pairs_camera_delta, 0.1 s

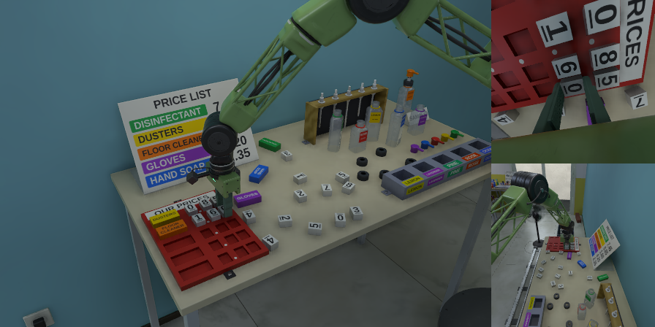R -58 133 1125, 2 85 52, -49 -45 75, 33. Base. Camera 1540, -2 -85 -52

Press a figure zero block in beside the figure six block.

position x=+0 y=-2 z=-1 grip=+15 | base forward=+0 left=+0 turn_left=+0.0
